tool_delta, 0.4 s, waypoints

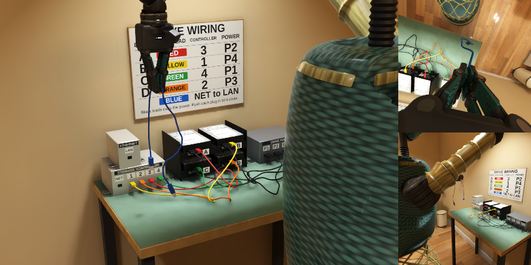R -112 237 1153, -2 100 4, -90 0 -44, 3. Base. Camera 619, -1 30 95, 100 3 0

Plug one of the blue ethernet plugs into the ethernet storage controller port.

R491518615502499529497 B500500500
